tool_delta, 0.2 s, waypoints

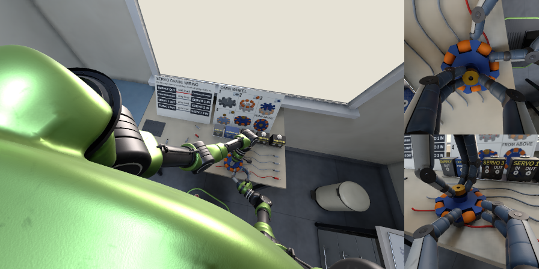R 240 981 228, -8 31 95, 99 -5 10, 34, tips 0 -27 145, 12 25 147, -12 25 146. L 207 961 283, 1 100 0, -60 1 -80, 19, tips 0 19 145, 12 -18 146, -12 -17 146. Base. Camera 1017, 0 90 44, 100 0 0

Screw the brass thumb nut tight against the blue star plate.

R495499500500499499502t500498501i500500500m500500500 L500500499499500569485t500486494i500511496m500511496 B500500500
